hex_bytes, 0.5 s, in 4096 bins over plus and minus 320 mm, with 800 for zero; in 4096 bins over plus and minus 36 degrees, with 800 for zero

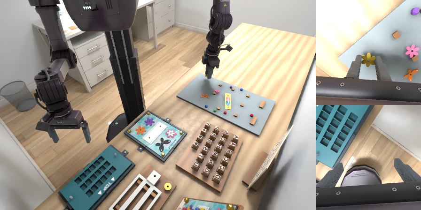R -347 536 357, -6 98 -17, -100 -6 0, 110. L 250 591 794, 0 100 0, 11 0 -99, 29. Base. Camera 646, -4 72 69, 100 5 0

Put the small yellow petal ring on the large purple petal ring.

8018018018008008000005E3A1F7787FC8028FDC96800800800
